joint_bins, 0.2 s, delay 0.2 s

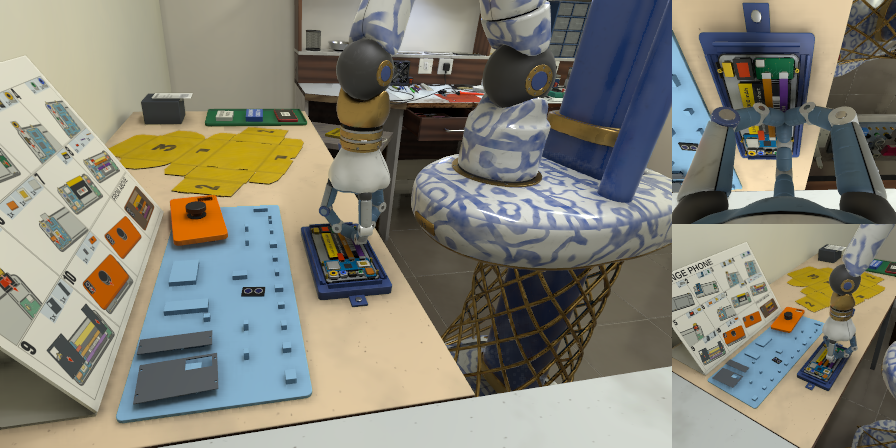R joints 7 21 17 137 -14 24 -118, 363 49 32, -2 1 -100, -77 64 2, 0, tips 0 -8 133, 7 4 134, -6 4 134. Torso joints 505. Base. Camera 616 563 360, -35 -81 -47, -93 37 5

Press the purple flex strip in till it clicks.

127 129 127 128 127 127 129 0 128 128 128 128 128 128 128 128 128 128 128 128 128
